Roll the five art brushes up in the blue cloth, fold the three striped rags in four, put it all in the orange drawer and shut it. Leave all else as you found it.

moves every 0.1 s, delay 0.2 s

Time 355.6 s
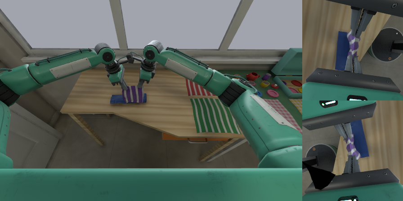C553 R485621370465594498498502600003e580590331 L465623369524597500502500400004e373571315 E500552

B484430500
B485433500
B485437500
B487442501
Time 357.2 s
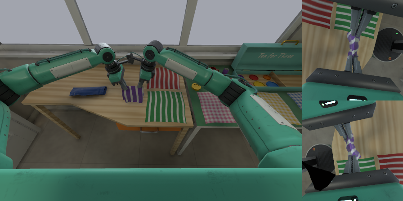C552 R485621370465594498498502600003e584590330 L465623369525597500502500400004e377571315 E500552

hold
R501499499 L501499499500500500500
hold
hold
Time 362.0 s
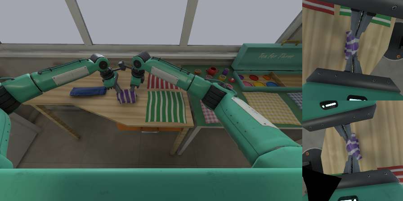C553 R471637378465594500500500600003e569595330 L452640378524597502501502400004e374577311 E500552

hold
R502498499e501496501
hold
hold
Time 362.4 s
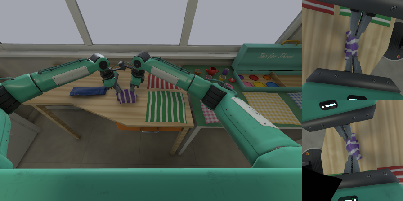C553 R471637378465594501500499600003e569595330 L452640378524597502501502400004e374577311 E500552

L501499499
hold
hold
R500500496502500500500 L501499496501500500500
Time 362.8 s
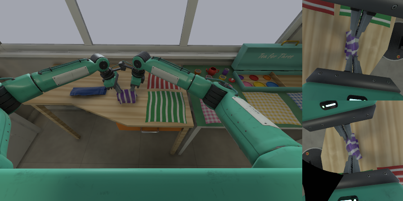C553 R471637378465594500500500600003e570595330 L453640378524597502501502400004e374577311 E500552

R499502491503500500500 L501501491502500500500
R499504487504500500500 L501502487503500500500
R500503486504500500500 L501502487504500500500
R501503487504500500500 L501502487504500500500
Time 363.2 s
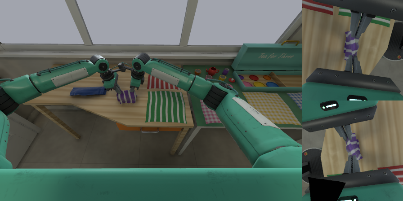C553 R471638376465594504500496600003e571596330 L453641376524597504501504400004e373578309 E500552

R501503488504499500500 L501503487504500500500
R501504488504500500500 L501504488504500500500
R501505488504500501500 L500504489504500500500
R501506488504500500500 L501505489504500500500
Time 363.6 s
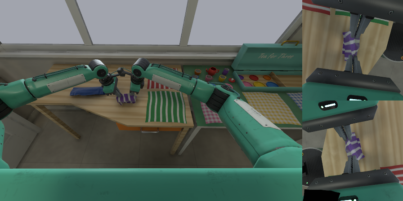C552 R471640370465593510500489599003e574598329 L453643370524596511501511401004e369578305 E500552

R501506488505500500500 L501505488505500500500
R501507487506500500500 L501506487506500500500
R501507487506499500500 L501507487506500500500
R501508487506499500500 L501507487506500500500
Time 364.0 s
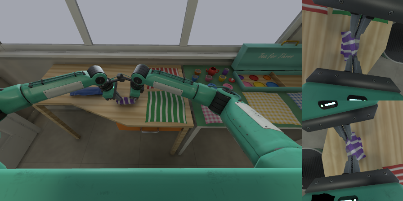C552 R471643366465592516500483599003e577601327 L453645366524595517501517402004e366580302 E500552

R501508487506500500500 L501508488507500500500
R501509487507500500500 L501508488507500500500
R501509487507500500500 L501508487507500500500e494504491
R501509487507500500500 L501508487507500500500e494503491
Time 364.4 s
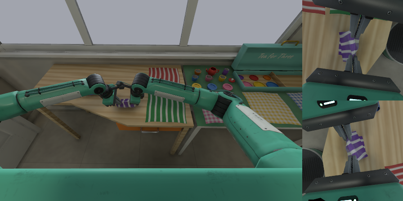C552 R471647361465591524500474597003e579604325 L453649362524594526501526404004e363582297 E500552

R501509488507500500500 L501508488507500500500e494504491
R500509488507500500500 L500509489507500500500
R500509488507500500500 L501509488507500500500
R501508489507500500500 L501508489507500500500
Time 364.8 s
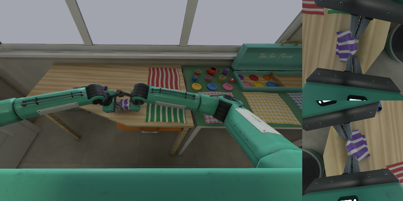C552 R471651356465588533500465594003e581608323 L453652357524591535501536407004e360583293 E500552

R501508489507500500500 L501507490507500500500
R501508490506499500500 L500507491506500500500
R501507491506500500500 L501507491506500500500
R501506492505500500500 L501506492505500500500
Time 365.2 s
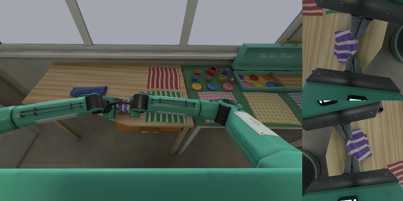C552 R471655352465584542500455589003e582611321 L453656353524586544501545411004e359586289 E500552

R501505492505500501500 L501505492505500500500
R501504494504500500500 L501503494504500500500
R501504494503500500500 L501503494503500500500
R500503496502500500500 L501502496502500500500
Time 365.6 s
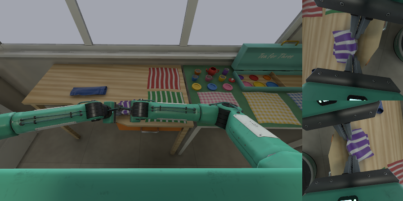C552 R471657349465581547500450587003e583614319 L453659350524584549500550414004e358589286 E500552

R501502497502500500500 L500502497502500500500
hold
hold
L501499499
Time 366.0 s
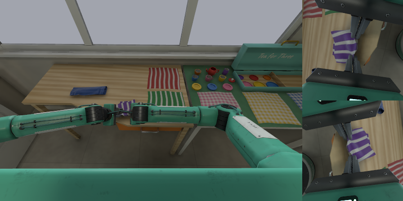C552 R471658348465580549500448585003e583615318 L453660349524582551500553415004e358590285 E500552

hold
R500499499500500500510 L501499499500500500510
R500499499500500500505 L501499499500500500504
hold
R501500499
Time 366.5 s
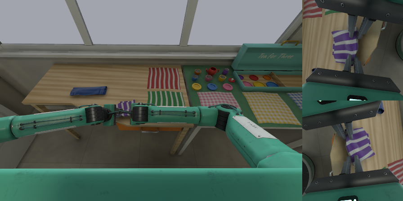C552 R471658348465580549500448586010e582615318 L453660349525582551501552415012e358590285 E500552

R501500499501500501507 L501499499500500500506
hold
R501499498500500500505 L501498498500500500510
R501500498
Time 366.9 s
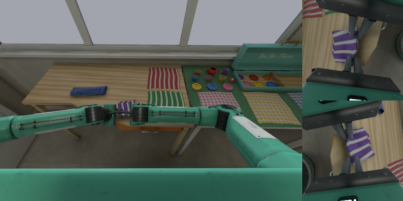C552 R471658348465580549500448585018e583615317 L453660349525582551501552415018e358590285 E500552

R501500497 L500498497
R501499496 L500498496
R501498494500500500504 L501497494500500500504
R501497492 L501496493
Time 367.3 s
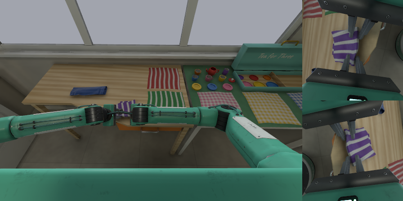C552 R471658347465580549500448585018e583615317 L453659348525582551501552415018e357590285 E500552

R501496490 L500495491
R502494489 L500494489
R502493488500500500504 L500494488501500501504
R502493490 L500493490
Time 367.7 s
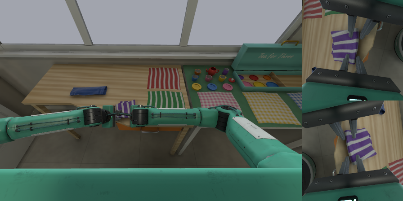C552 R471657343465580549500448585026e583616317 L452657345525582551501552415027e356589283 E500552

R502493492e501497502 L499493492500500500500
R503493496e502495503 L499492495
R505492498500500500503 L499492496499500500500
R508491499499500500500 L498491498498500500500
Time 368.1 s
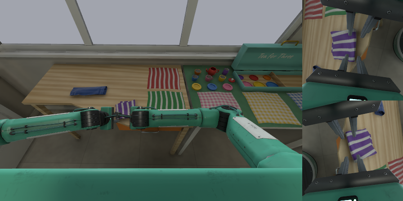C552 R472654341465580549500448585026e583615317 L452655342525582551500553415026e355588281 E500552

R511490500498500500500 L497490498498500500503
R515489500497500499500 L496489498497500500500
R518488500496501499500 L496489498497500500504
R520488501496501499500 L495489498496500500500
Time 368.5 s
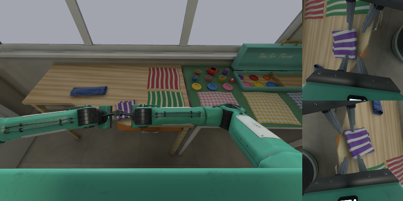C552 R477650341466582546500451587029e587613318 L450651341525584548501549413031e353585281 E500552

R522488501496500499503 L494489499495500500500
R523488502495500499500 L494489499495500500500
R524489502495501499500 L495489499495500500500
R525491502495501499500 L495489498495501500500
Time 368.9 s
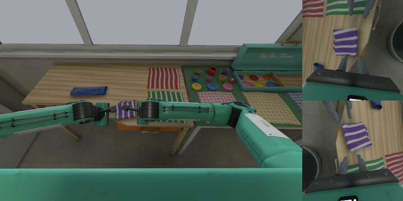C552 R485646342467585542499456590032e595609318 L448647341525587543501544410031e352581280 E500552

R525491501495500499500 L494490499495501500503
R525493502495500499500 L495491499495500500500
R524495503495501500503 L496491499495500500500
R524498503495501500500 L496492500495500500500
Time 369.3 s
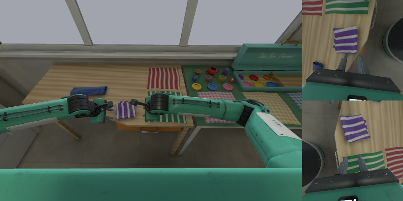C552 R496643343469588535500463593032e603605317 L445643341525590536500537407034e350578279 E500552

R525499504495500500500 L497493501495500500500
R526500506495500500500 L497493503495500500500e501492506
R528500508495500500500e523488492 L497493506495500500500
R531500510495500500500 L496492508494500500503
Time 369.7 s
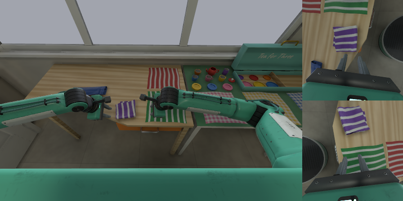C552 R505642345469590529500469595035e612602314 L444641341526592530500531405034e350575280 E500552

R532500512494500500500 L497492510494500500500
R532502513494500500503 L497493511494500500500
R533502514494500500500 L497494512494500501500
R531501514494500500500 L497494512495500501500
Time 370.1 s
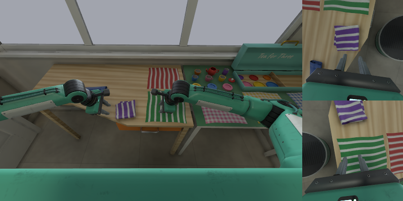C552 R517643350469592522500477597036e622597309 L442638346526594522500522403037e351573283 E500552

R531501514494500500500 L497494512495500500500
R529501513495500500500 L497494512495500500500
R526501512496501500500 L497495512495500500503
R522500511496500500500 L498496510496500500500
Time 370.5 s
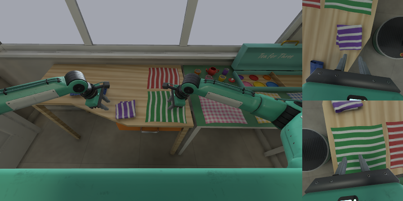C552 R530644356469594514499485599038e629593305 L440636351526596514500514401037e353572287 E500552

R519501510496500500503 L498497508497500500500
R515500507 L499497506498500500500
R510500504499500500500 L499497504
L500498502
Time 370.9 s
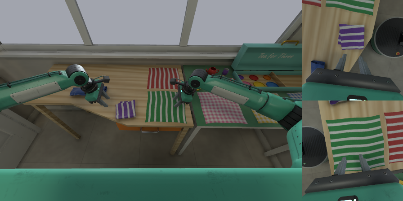C552 R538645360469595509500490600041e631592303 L439635355526596509500509400040e355572290 E500552

R502499500
hold
hold
hold
hold
